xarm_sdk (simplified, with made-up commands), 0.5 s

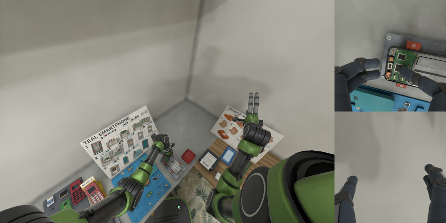R 498 -539 1274, 87 -46 20, -3 34 94, 126, tips 0 -75 146, 12 74 147, -12 74 147. L 462 -49 785, 12 9 -99, -77 -62 -15, 33, tips 0 25 128, 12 -26 131, -12 -25 131. Base. Camera 109 -12 1707, 68 -9 -73, -13 -99 0
right.set_servo_cartesian([498.5, -539.1, 1274.4, 78.2, 16.3, 58.7])
right.set_gripper_position(850)
right.move_thumb(0.0, -74.9, 145.6)
right.move_index(11.5, 73.7, 146.7)
right.move_middle(-11.5, 73.7, 146.7)
left.set_servo_cartesian([462.5, -49.4, 784.8, -171.4, -0.1, -51.2])
left.set_gripper_position(222)
left.move_thumb(0.0, 24.7, 127.6)
left.move_index(11.5, -25.7, 130.9)
left.move_middle(-11.5, -24.9, 130.7)
base.move(0.0, 0.0, 0.0)

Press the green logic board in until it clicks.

right.set_servo_cartesian([500.3, -539.2, 1273.6, 78.3, 16.5, 58.8])
right.move_thumb(0.0, -74.8, 145.6)
right.move_index(11.5, 73.6, 146.8)
right.move_middle(-11.5, 73.6, 146.7)
left.set_servo_cartesian([463.2, -47.4, 792.1, -171.0, -0.1, -51.1])
left.set_gripper_position(234)
left.move_thumb(0.0, 27.6, 131.0)
left.move_index(11.5, -23.0, 130.8)
left.move_middle(-11.5, -23.0, 130.7)
